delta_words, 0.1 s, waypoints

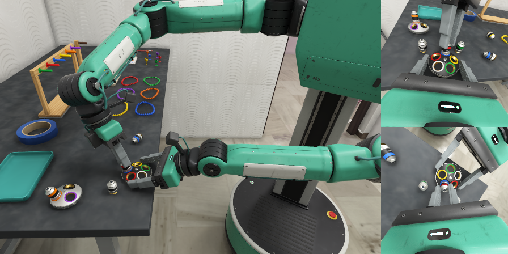R -160 423 461, 34 94 -6, 64 -27 -72, 21. L -118 454 453, -90 40 15, 16 -1 99, 79. Camera 471, 2 56 83, 100 -4 0

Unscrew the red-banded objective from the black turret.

R down 1 away 1 tipaway 2 cw 4 open 6 L left 1 tipaway 0 close 10
